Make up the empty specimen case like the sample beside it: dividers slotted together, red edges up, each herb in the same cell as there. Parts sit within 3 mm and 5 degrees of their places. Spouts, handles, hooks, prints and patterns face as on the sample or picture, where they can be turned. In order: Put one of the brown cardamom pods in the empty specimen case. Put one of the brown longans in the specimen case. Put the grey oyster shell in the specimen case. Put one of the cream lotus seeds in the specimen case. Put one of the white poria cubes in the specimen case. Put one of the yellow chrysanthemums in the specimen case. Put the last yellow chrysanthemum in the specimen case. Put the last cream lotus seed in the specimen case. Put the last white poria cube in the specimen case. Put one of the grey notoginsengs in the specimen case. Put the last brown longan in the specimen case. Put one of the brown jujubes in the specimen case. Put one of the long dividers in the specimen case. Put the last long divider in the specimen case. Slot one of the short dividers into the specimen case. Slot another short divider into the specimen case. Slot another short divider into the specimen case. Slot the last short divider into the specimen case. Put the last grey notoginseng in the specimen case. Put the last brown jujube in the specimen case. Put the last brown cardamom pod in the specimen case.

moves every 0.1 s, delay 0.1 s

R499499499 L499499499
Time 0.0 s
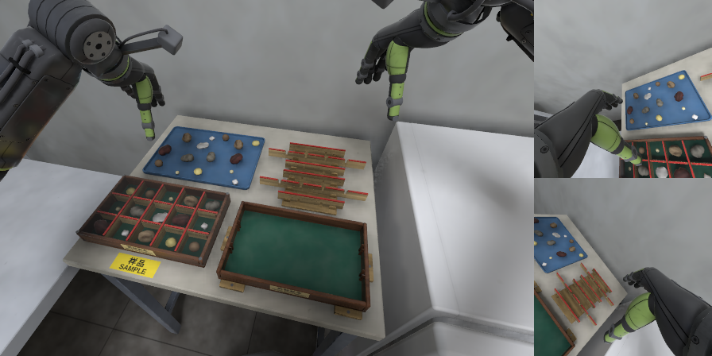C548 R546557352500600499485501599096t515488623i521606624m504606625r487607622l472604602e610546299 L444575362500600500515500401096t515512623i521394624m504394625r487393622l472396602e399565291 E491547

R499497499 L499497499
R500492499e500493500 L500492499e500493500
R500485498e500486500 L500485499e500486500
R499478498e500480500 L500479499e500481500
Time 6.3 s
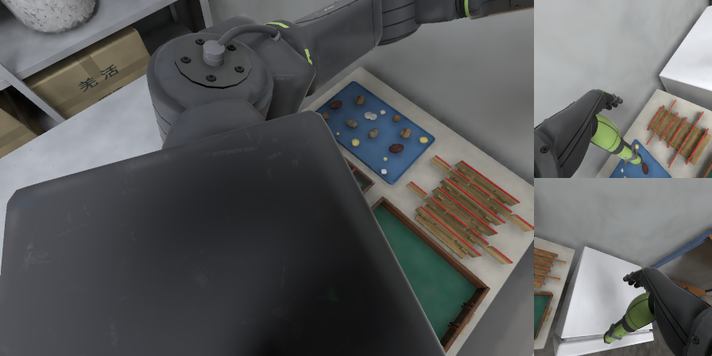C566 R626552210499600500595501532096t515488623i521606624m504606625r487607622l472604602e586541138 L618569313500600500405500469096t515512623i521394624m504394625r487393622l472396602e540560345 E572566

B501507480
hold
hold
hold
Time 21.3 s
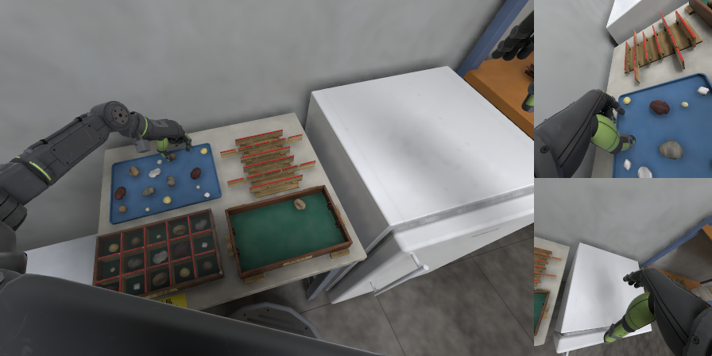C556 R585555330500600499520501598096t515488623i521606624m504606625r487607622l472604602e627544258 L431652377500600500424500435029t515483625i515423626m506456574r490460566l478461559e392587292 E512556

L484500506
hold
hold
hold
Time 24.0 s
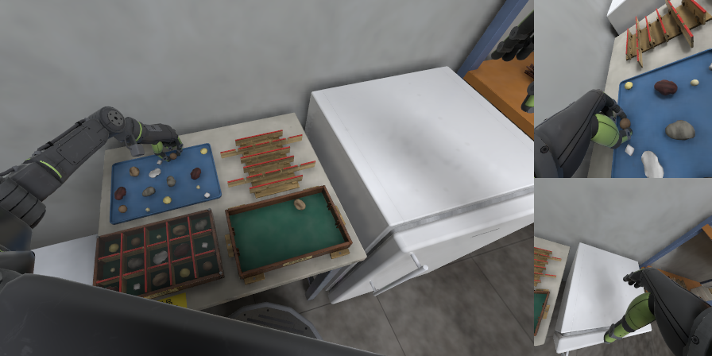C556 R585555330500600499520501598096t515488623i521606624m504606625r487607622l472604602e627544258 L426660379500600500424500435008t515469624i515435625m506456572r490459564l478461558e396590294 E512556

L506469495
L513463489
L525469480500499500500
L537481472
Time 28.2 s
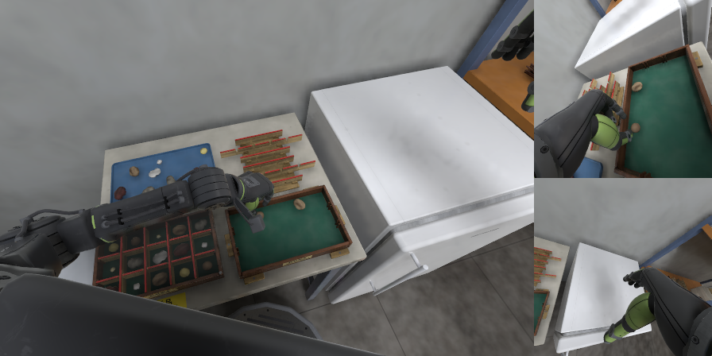C556 R585555330500600499520501598096t515488623i521606624m504606625r487607622l472604602e627544258 L495646328501600500430501428012t515472624i516434625m506456574r491459566l478461559e405606287 E512556

Lm500500501
hold
Li499499500
Lt500504501i499494501
Lt500516502i499481502
Lt500528501i499470500
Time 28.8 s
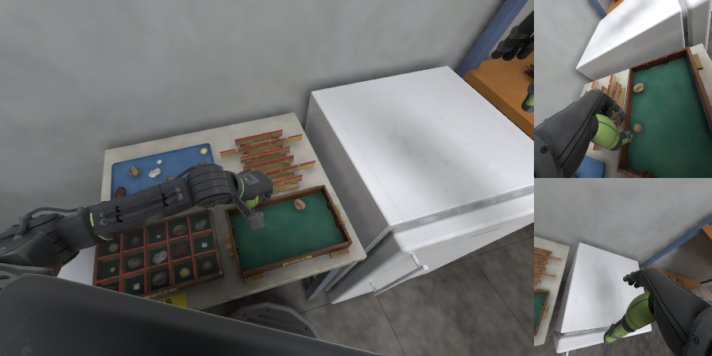C556 R585555330500600499520501598096t515488623i521606624m504606625r487607622l472604602e627544258 L495645328501600500430500428014t515473624i515432626m506456574r491460566l479461560e404605287 E512556

Lt500531498i500470497
Lt500524496i501480496
Lt500514497
hold
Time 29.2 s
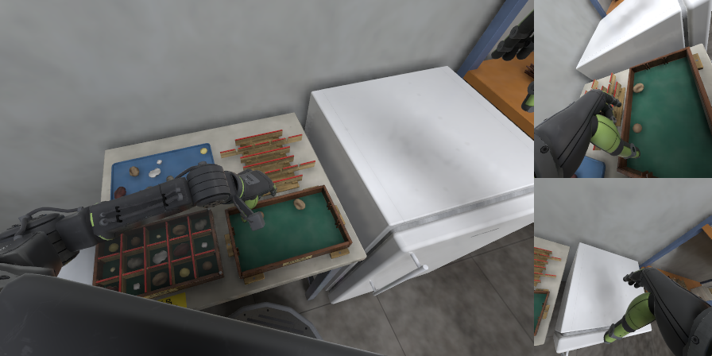C556 R585555330500600499520501598096t515488623i521606624m504606625r487607622l472604602e627544258 L495645328501600500430500428065t515506624i515397624m506456574r491460566l479461560e405605287 E512556

hold
hold
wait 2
L487499505t500485502i500516502e489491501
L474500511t501483500i500518498e478482498
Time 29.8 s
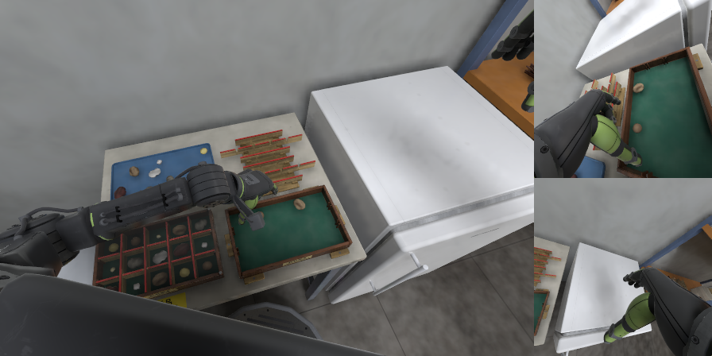C556 R585555330500600499520501598096t515488623i521606624m504606625r487607622l472604602e627544258 L495645328501600500430500428072t515512623i515395624m506456574r491460566l479461560e404605287 E512556

L462501517501501500500t500485497i500515495
L455502519501502499500t500490491i501513483
L452503521500502499500t501488484
L452503521500502499500t500493489i500503492
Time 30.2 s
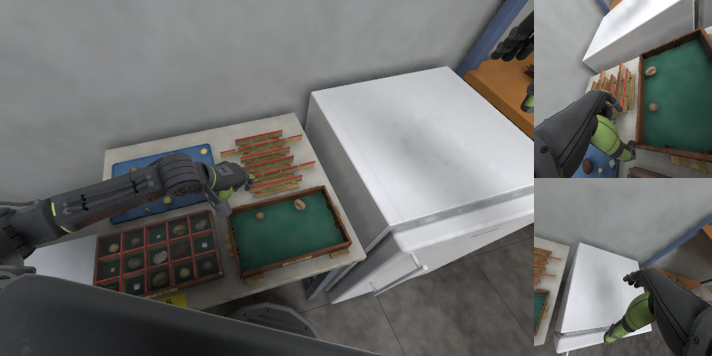C556 R585555330500600499520501598096t515488623i521606624m504606625r487607622l472604602e627544258 L478647336501600501429501430038t515491618i516420613m506456574r491460566l479461560e393596285 E512556

L453503522t500496492i500500497
L453504522501501500500t499499500i500502499m500500499l500500499
L453504522501502500500t500496500i501506498m500500497r500499498l500500498
L453505521t500499499i500500499m500501500r499500500l500501500
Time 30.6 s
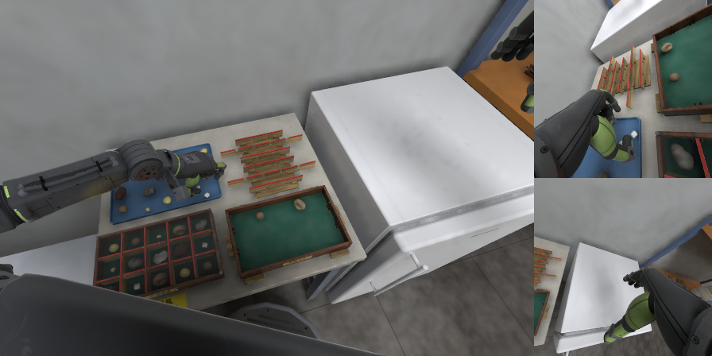C556 R585555330500600499520501598096t515488623i521606624m504606625r487607622l472604602e627544258 L458649345501600501427502432030t515485609i516423608m506456574r491460566l479461559e383584282 E512556

L453505520500502500500i500498500l500500501
L454506520500502500500m500500502r500500501
L454506521501502499500
L454507521501502499500
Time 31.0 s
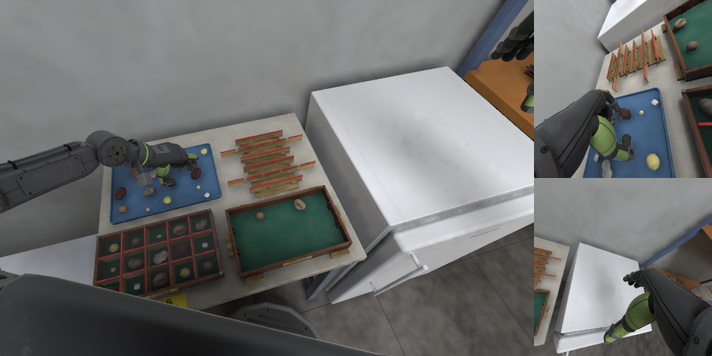C556 R585555330500600499520501598096t515488623i521606624m504606625r487607622l472604602e627544258 L438652355502600501425502434029t516484607i516422607m506457574r490460566l479461560e379577281 E512556

L454508519500502500500
L456508519500502500500
L464506516501502500500
L474504512
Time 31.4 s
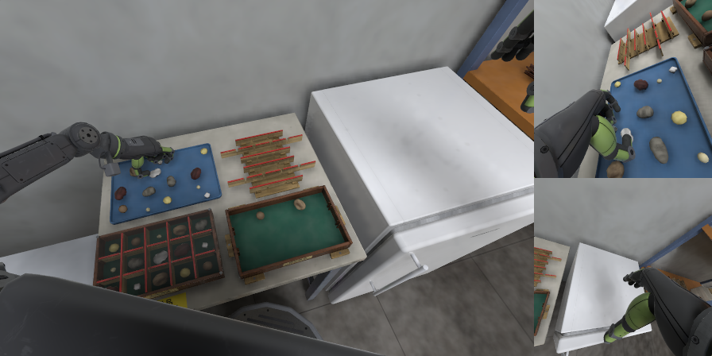C556 R585555330500600499520501598096t515488623i521606624m504606625r487607622l472604602e627544258 L418656364503600501424503436030t516484607i516422607m506456575r490460566l479461560e381579281 E512556

L486501506
hold
hold
hold
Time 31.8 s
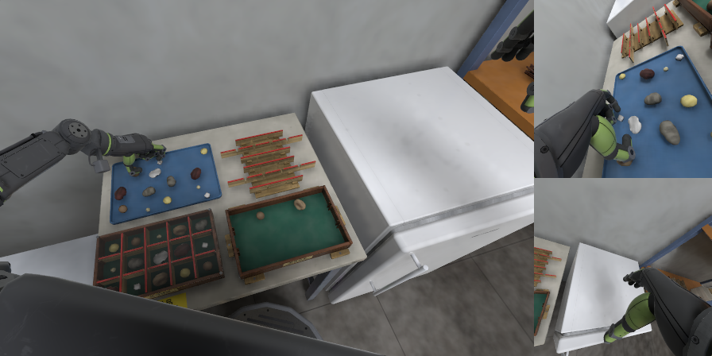C556 R585555330500600499520501598096t515488623i521606624m504606625r487607622l472604602e627544258 L413657366503600502423504436030t516484607i516422607m506456575r490460566l479461560e383581283 E512556

hold
hold
L501499499
L501499498
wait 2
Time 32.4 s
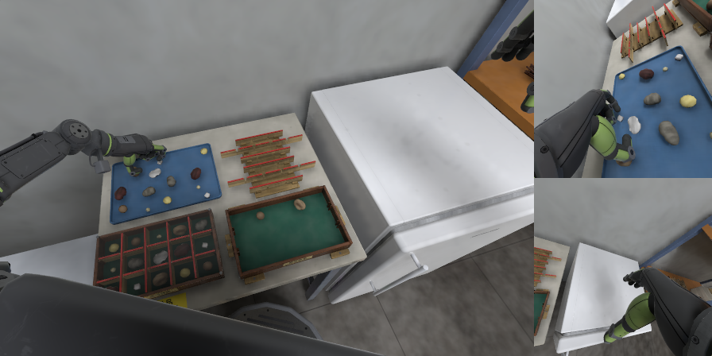C556 R585555330500600499520501598096t515488623i521606624m504606625r487607622l472604602e627544258 L413657366503600502423503436030t516484607i516422607m506456575r490460566l479461560e382581283 E512556

L501499499
hold
L502503498
L504510495
L505515495
L503515497
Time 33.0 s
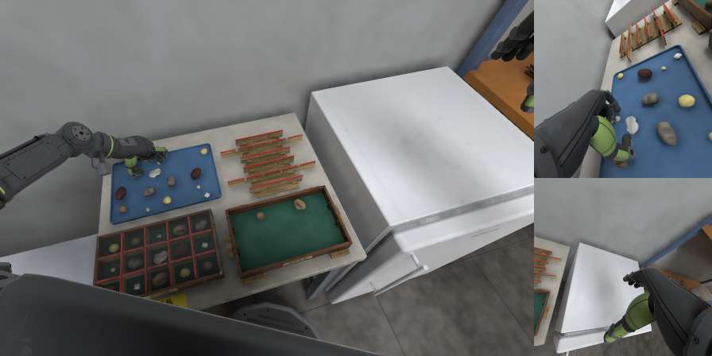C556 R585555330500600499520501598096t515488623i521606624m504606625r487607622l472604602e627544258 L414659365503600502423503436030t516484607i516422607m506456575r490460566l479461560e383582282 E512556

L501512498
L500508499
L501504499
L500501499
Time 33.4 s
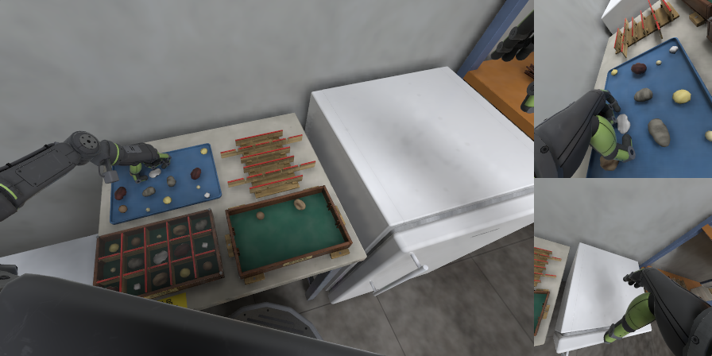C556 R585555330500600499520501598096t515488623i521606624m504606625r487607622l472604602e627544258 L415665365503600502423503436030t516484607i516422607m506456575r490460566l479461560e385586283 E512556

hold
hold
Lt501494499i500505500
hold
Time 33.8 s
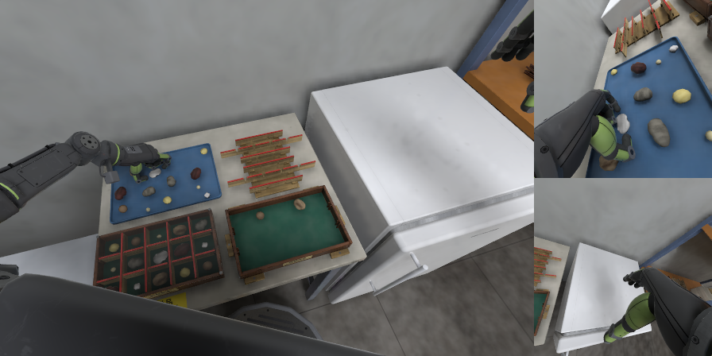C556 R585555330500600499520501598096t515488623i521606624m504606625r487607622l472604602e627544258 L415665365503600502423503436029t516484607i516422607m506456575r490460566l479461560e385586283 E512556

Li501505500
Li500505500
Li500505500
Lt500499500i500505500
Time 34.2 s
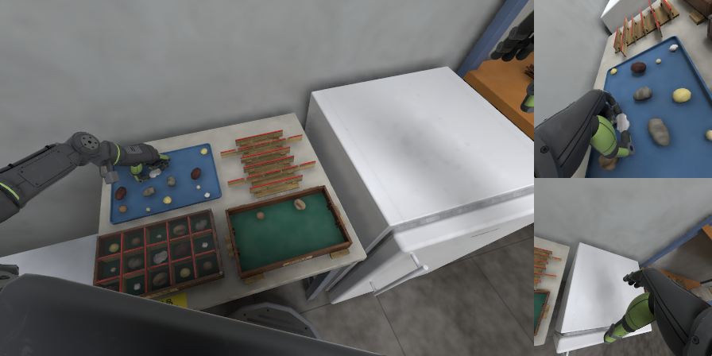C556 R585555330500600499520501598096t515488623i521606624m504606625r487607622l472604602e627544258 L415665365503600502423503436020t516478606i517429607m506456575r490460566l479461560e385586283 E512556

Lt500501500i500501499m500500499
Lt500498500i500502499m500500497r500500497l500500498
hold
Lt501496499i501504499m500500497r500500497l501500497
Lm500500497r500500497
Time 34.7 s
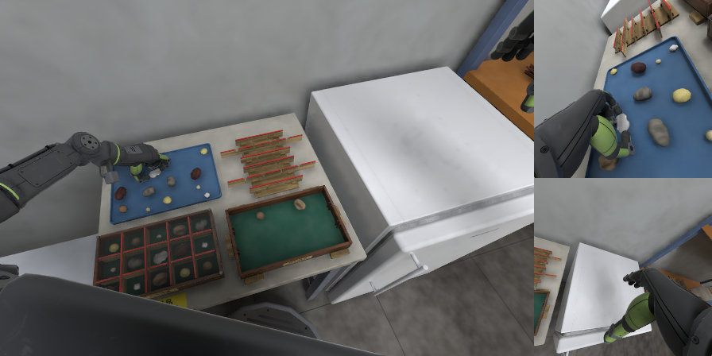C556 R585555330500600499520501598096t515488623i521606624m504606625r487607622l472604602e627544258 L415665365503600502423503436020t516478606i517430607m506456572r490460564l479461558e385586283 E512556

Li501505499m500500497r500500497l501499498
Lm500500497r500500497l500500498
L501499499
L501495499t499498500m500500497r500499498l500500498
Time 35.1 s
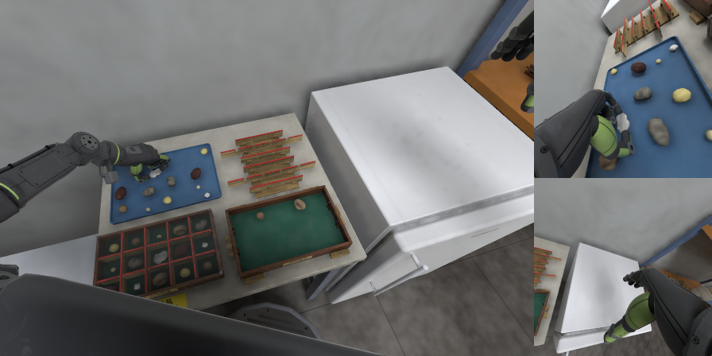C556 R585555330500600499520501598096t515488623i521606624m504606625r487607622l472604602e627544258 L415665365503600502423503436020t517478606i517430608m506456569r490460561l479460555e385586283 E512556

L501489499i500504499
L501476499l500499499
L505466497t500498499r499499500e487478498
L519466490500501500500m500500501
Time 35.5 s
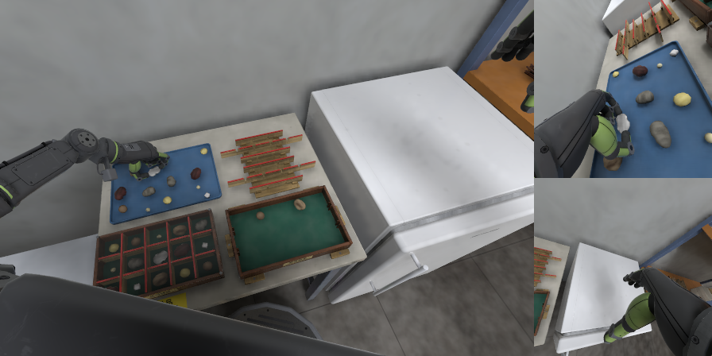C556 R585555330500600499520501598096t515488623i521606624m504606625r487607622l472604602e627544258 L415661364503600502423503436020t516478607i517430608m506456566r491459559l479460554e383583282 E512556

L534473483r500500501l500500501
L544482479500502500500t500499499r500500501
L547490478500502500500
L548496477500502499500m500500501
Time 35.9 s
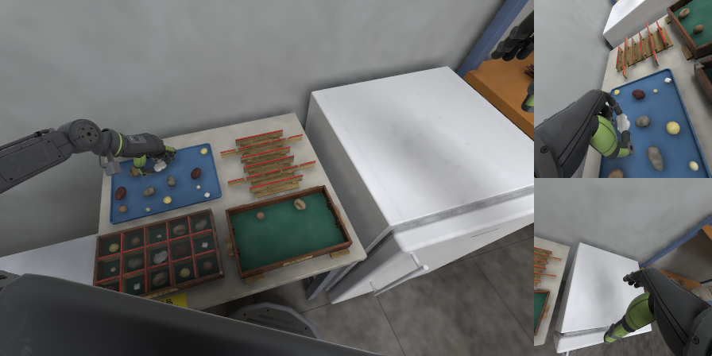C556 R585555330500600499520501598096t515488623i521606624m504606625r487607622l472604602e627544258 L427649359502600502422503438020t516478607i517430608m506456567r490459560l478460554e378574280 E512556

L548498477500502499500
L548499477500502500500
L549498477500502500500i500503499
L549498477499502499500
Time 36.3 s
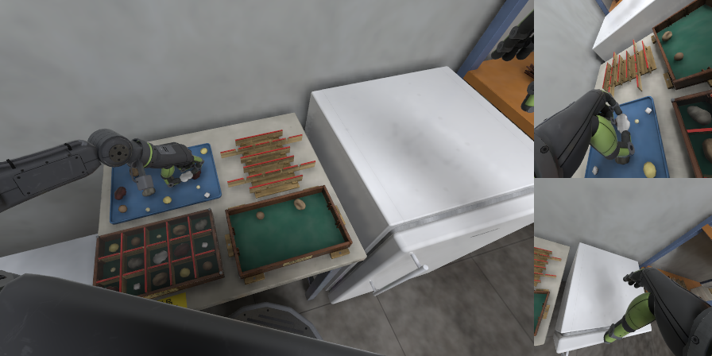C556 R585555330500600499520501598096t515488623i521606624m504606625r487607622l472604602e627544258 L448648349502600502420503440020t517478607i517430608m506456567r490459560l478460554e379576281 E512556

L548499477500502499500
L548499477500503500500
L547499477
L548499477500502500500
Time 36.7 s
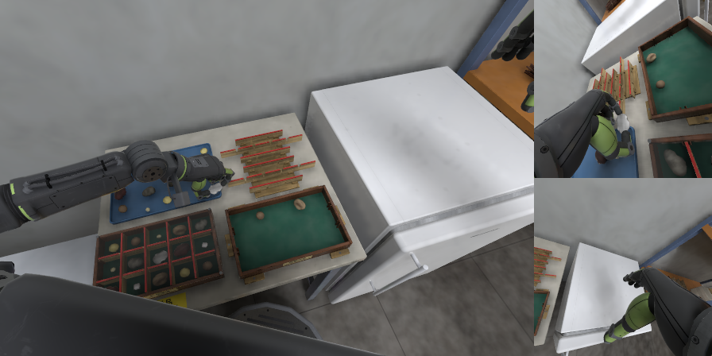C556 R585555330500600499520501598096t515488623i521606624m504606625r487607622l472604602e627544258 L469648339503600502418504443020t517478607i517430608m506456567r490459560l478460554e385585284 E512556

L548500476500502500500
L548499477500502500500
L547499477500502500500e533525510
L547502477500503500500
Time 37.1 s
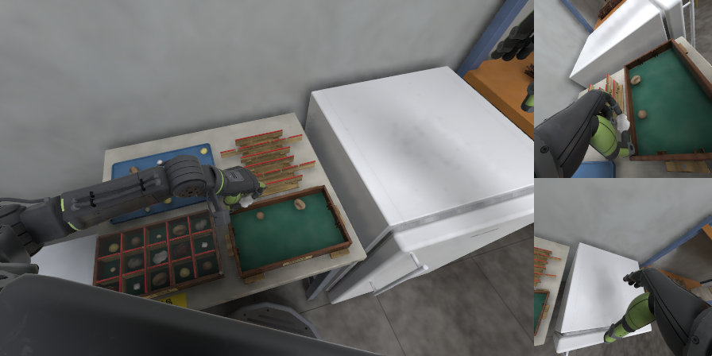C556 R585555330500600499520501598096t515488623i521606624m504606625r487607622l472604602e627544258 L490648330503600502417503445020t517478607i517430608m506456567r490459560l478460554e397598287 E512556

L545507478
L539517481501502500500
L530527485501502500500
L516529491
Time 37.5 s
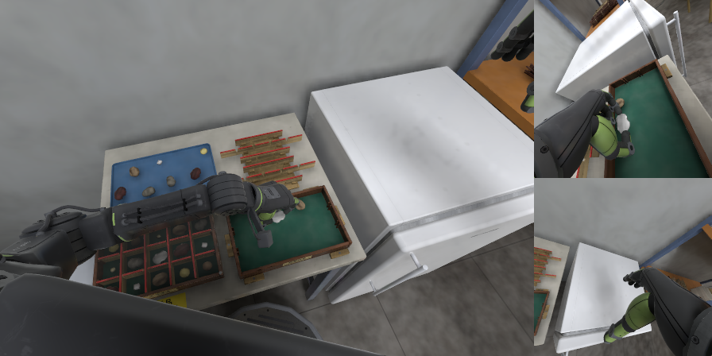C556 R585555330500600499520501598096t515488623i521606624m504606625r487607622l472604602e626544258 L509651321503600502415503448020t517478607i517430608m506456567r490459560l478460554e412609289 E512556

L504526497
L498518499
L498510500
L499504499
